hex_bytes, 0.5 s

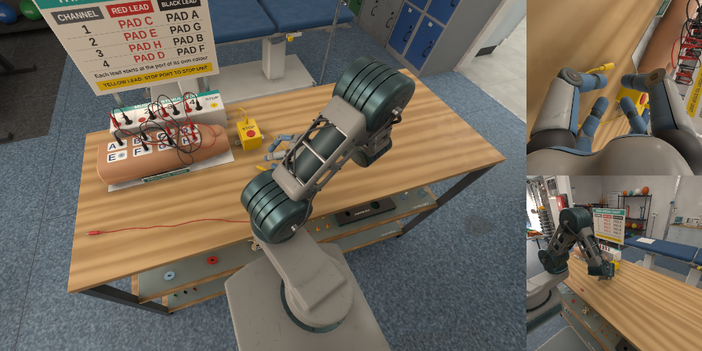R 36 653 517, -75 61 26, -17 -56 81, 35, tips 0 -27 157, 27 0 158, 0 27 157, -27 0 158. Base. Head -18 56. Camera 1526, 0 83 56, 100 0 0

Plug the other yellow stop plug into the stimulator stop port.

82F8328457F07F2803C82800800800800800800800800800800800800800800800800800
